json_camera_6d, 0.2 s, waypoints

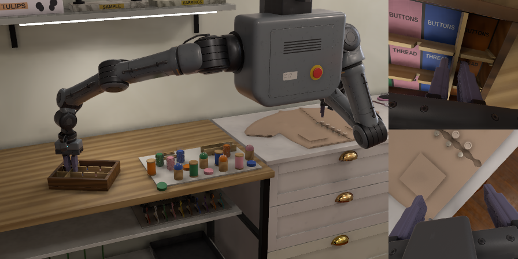R 620 -67 2056, 17 66 73, 95 8 -29, 94. L -480 157 1831, 2 94 35, -99 -2 11, 18. Camera 812, -2 -94 -35
{"right": {"position": [0.620, -0.067, 2.056], "rotation": [0.252, -0.744, 0.619, 0.953, 0.080, -0.291], "gripper": 0.094}, "left": {"position": [-0.480, 0.157, 1.831], "rotation": [-0.110, 0.348, -0.931, -0.994, -0.016, 0.112], "gripper": 0.018}}

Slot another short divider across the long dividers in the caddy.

{"right": {"position": [0.619, -0.067, 2.056], "rotation": [0.265, -0.742, 0.615, 0.949, 0.086, -0.304], "gripper": 0.094}, "left": {"position": [-0.470, 0.128, 1.820], "rotation": [-0.105, 0.333, -0.937, -0.994, -0.015, 0.106], "gripper": 0.026}}
